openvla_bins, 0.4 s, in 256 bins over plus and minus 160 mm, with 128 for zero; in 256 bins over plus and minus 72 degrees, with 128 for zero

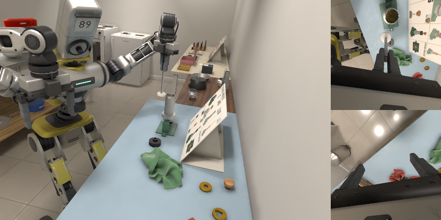R -321 18 635, -9 90 43, 62 -29 73, 110. L -7 -196 1059, -10 90 42, 80 32 -51, 9. Base. Camera 633, 9 -90 -43

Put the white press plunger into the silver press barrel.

128 128 128 128 128 128 255 162 110 161 130 114 121 1 128 128 128
